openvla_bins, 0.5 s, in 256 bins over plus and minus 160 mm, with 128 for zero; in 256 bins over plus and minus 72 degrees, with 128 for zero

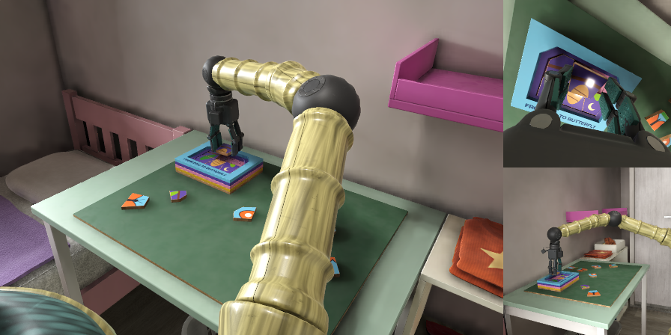R -76 -66 1203, 6 84 53, 90 18 -40, 58. Camera 619, 2 -87 -49

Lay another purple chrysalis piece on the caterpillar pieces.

127 132 132 128 128 128 123
